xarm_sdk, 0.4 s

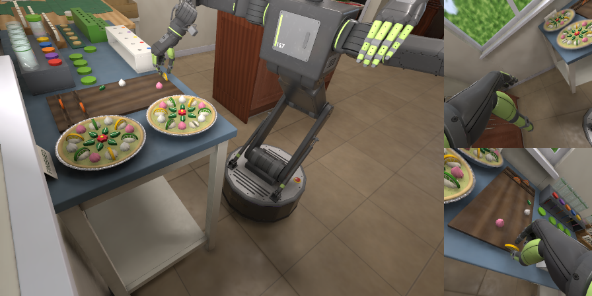R 455 -332 903, -1 0 -100, 96 -29 -1, 7, tips 15 31 125, 15 63 125, 7 44 74, -10 40 66, -21 39 60. L 297 307 1146, 0 0 -100, -100 0 0, 96, tips 15 12 123, 21 -106 124, 4 -106 125, -13 -107 122, -28 -104 102. Base. Camera 981 431 1339, -57 -46 -68, -68 72 8
right.set_servo_cartesian([455.1, -332.3, 903.1, -179.6, 0.1, 73.2])
right.set_gripper_position(62)
right.move_thumb(15.1, 31.1, 124.6)
right.move_index(15.3, 62.7, 125.3)
right.move_middle(6.6, 43.6, 74.2)
right.move_ring(-9.9, 40.2, 65.9)
right.move_little(-21.4, 39.1, 59.7)
left.set_servo_cartesian([296.8, 306.7, 1146.2, 180.0, -0.1, -90.0])
left.set_gripper_position(850)
left.move_thumb(15.1, 12.0, 123.1)
left.move_index(21.1, -105.7, 124.2)
left.move_middle(4.0, -106.2, 125.3)
left.move_ring(-12.5, -106.9, 121.5)
left.move_little(-28.1, -104.4, 102.2)
base.move(0.0, 0.0, 0.0)

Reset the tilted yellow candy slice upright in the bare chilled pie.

right.set_servo_cartesian([455.3, -332.7, 898.2, -179.7, 0.1, 73.2])
right.set_gripper_position(3)
right.move_thumb(15.2, 40.6, 124.6)
right.move_index(16.1, 55.6, 125.2)
right.move_middle(6.5, 43.7, 74.1)
right.move_ring(-9.9, 40.5, 65.7)
right.move_little(-21.1, 39.4, 59.5)
left.set_servo_cartesian([296.7, 306.8, 1145.6, 179.9, 0.0, -90.0])
